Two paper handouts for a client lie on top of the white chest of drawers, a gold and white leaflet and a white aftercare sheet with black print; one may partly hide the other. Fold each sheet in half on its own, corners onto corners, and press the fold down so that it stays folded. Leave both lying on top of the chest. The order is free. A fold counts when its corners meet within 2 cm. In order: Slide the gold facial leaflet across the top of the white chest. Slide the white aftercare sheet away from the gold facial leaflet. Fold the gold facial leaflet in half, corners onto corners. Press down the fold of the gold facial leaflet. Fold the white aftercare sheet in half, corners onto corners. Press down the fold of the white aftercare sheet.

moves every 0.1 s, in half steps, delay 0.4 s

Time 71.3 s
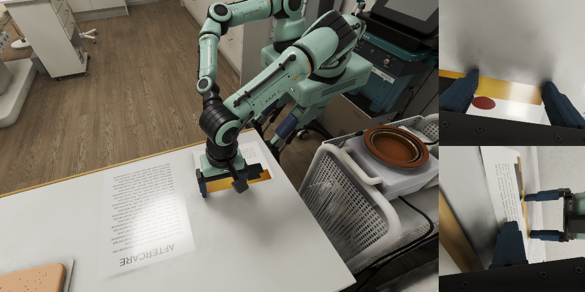C548 R500630363523535409509406467000e496578483 L498632330500600500403500475094e556553372

L520460517
L525452523
L529442530
L530436536
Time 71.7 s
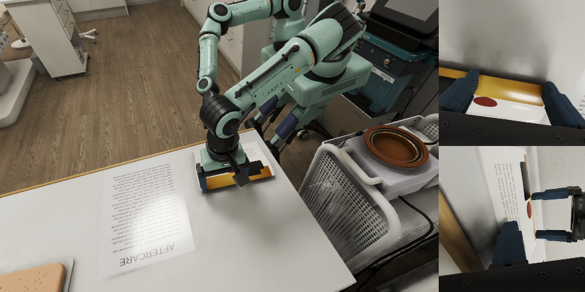C548 R500630363523535409509406467000e496578483 L499627331500600500403500475094e557550373

L522438538
L515446533
L507466521
hold
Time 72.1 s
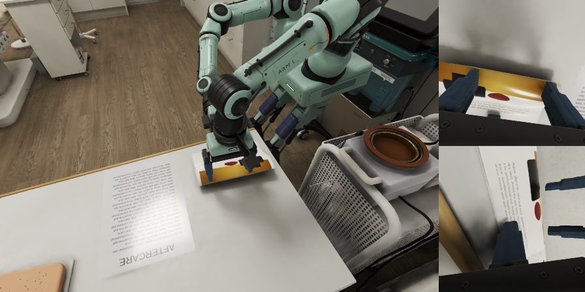C548 R500630363523535409509406467000e496578483 L503618335500600500403500475094e562540375

hold
hold
hold
hold
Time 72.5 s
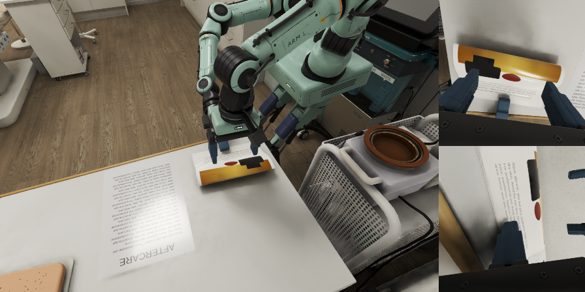C548 R500630363523535409509406467000e496578483 L506609341500600500403500475094e567531378

L499502498
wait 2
R500506500
R500500500
R500496500
R500492500 L499500498
R500486500
R499482503
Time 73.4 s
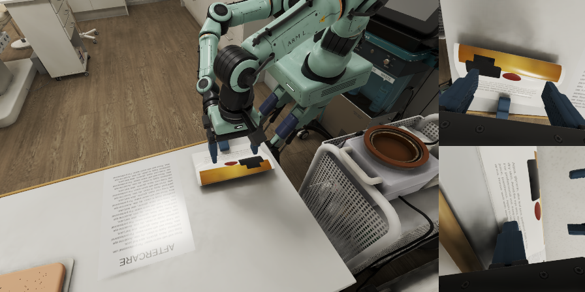C548 R500630363523535409509406466000e496577483 L506609341500600500403500475094e567531378

R498476510
R496470522
R490468546
R482468568
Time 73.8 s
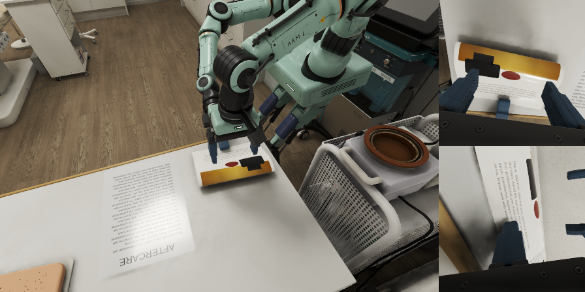C548 R500628363523536409509407466000e496576483 L505609340500600500403500475094e567531378

R480476583
R481482580
R489492556
hold
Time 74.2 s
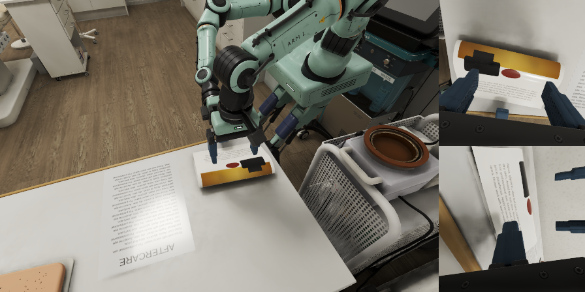C548 R499623368523536409509407465000e495571487 L505609340500600500403500475094e567531378

hold
hold
R488506515500498500514e500492504 L490508541502500499500
R477514534500494500536 L482516582503500501500
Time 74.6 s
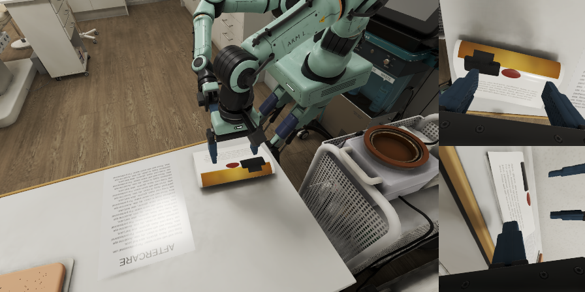C548 R496620380523536409509407465000e491567500 L505609340500600500403500475094e567531378

R461522554500492500500 L474522613504500500500
R455526564497490499514 L473524616
R457526563497490499500 L473536611504500500500e490492515
R464522553497492499500 L476554601
